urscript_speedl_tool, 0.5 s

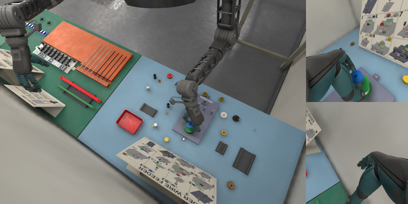R -507 563 379, 0 100 0, -6 0 -100, 96, tips 15 -12 123, 21 106 124, 4 106 125, -13 107 122. L 103 886 251, -16 98 -14, -60 1 80, 19, tips 18 -23 107, 17 -68 108, 6 -45 63, -10 -43 55. Base. Camera 974, -9 91 40, 100 10 0

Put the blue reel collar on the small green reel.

speedl(in_tool([0.000, 0.000, 0.000, 0.00, 0.00, 0.00]), a=5) # right
rq_move(0) # right
set_thumb([0.000, 0.000, 0.000]) # right
set_index([0.000, 0.000, 0.000]) # right
set_middle([0.000, 0.000, 0.000]) # right
set_ring([0.000, 0.000, 0.000]) # right
speedl(in_tool([-0.006, -0.006, 0.007, 0.03, -0.02, 0.01]), a=5) # left
rq_move(247) # left
set_thumb([0.000, 0.000, 0.000]) # left
set_index([0.000, 0.000, 0.000]) # left
set_middle([0.000, 0.000, 0.000]) # left
set_ring([0.000, 0.000, 0.000]) # left
set_base([0.000, 0.000, 0.000])
